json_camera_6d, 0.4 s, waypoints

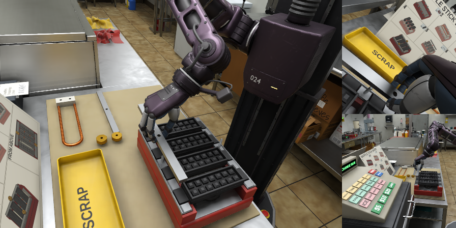R -27 46 506, -14 80 58, -90 14 -41, 13, tips 13 25 104, 20 51 106, 5 52 105, -8 34 48, -18 34 44. Base. Camera 484, 11 -79 -60
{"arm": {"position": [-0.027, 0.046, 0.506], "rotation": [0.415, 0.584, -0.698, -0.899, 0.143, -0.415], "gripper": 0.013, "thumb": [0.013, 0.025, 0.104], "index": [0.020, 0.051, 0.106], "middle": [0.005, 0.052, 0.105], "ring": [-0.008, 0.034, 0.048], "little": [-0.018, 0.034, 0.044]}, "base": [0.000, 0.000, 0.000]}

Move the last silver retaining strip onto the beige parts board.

{"arm": {"position": [-0.104, -0.044, 0.628], "rotation": [0.407, 0.576, -0.708, -0.903, 0.137, -0.407], "gripper": 0.000, "thumb": [0.014, 0.038, 0.100], "index": [0.019, 0.044, 0.103], "middle": [0.004, 0.045, 0.102], "ring": [-0.008, 0.034, 0.048], "little": [-0.018, 0.034, 0.044]}, "base": [0.000, 0.000, 0.000]}
